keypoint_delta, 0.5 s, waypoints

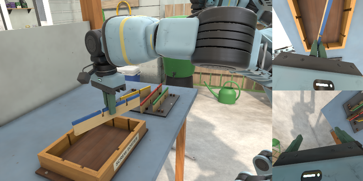R 302 168 1029, 0 100 0, -78 0 -63, 110. L -94 284 542, 1 100 1, -69 0 72, 5. Base. Camera 1207, -2 38 92, 100 6 0

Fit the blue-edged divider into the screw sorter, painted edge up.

R500500500 L497528449498501490499501508 B499500500
